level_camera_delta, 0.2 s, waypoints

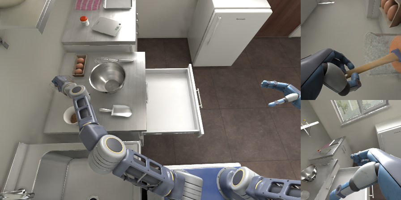R 465 513 280, -94 33 10, 13 6 99, 81, tips 13 -10 103, 18 89 104, 3 90 105, -11 90 102. L -480 707 422, -78 63 2, 32 42 -85, 5, tips 14 -25 91, 16 -48 92, 5 -37 57, -8 -35 51. Camera 1086, 2 90 44, 100 -2 0

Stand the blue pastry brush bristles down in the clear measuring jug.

R500500500500500500500 L500507499500500500495t500497499i500503498m500500500r500500500
